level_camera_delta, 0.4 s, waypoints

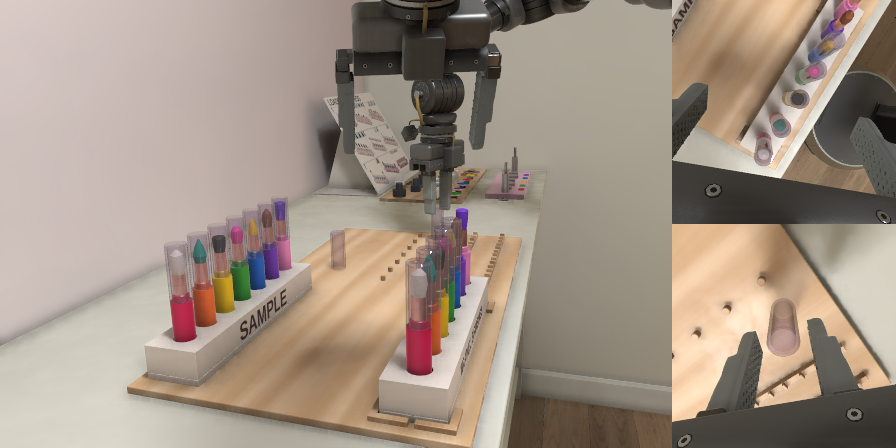R 184 242 1109, 0 100 0, 71 -1 70, 36. L 71 56 569, 0 91 43, 100 0 -1, 110. Base. Camera 315, -1 24 97, 100 4 0

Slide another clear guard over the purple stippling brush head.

R500510500500500500500 L500500500 B500500500
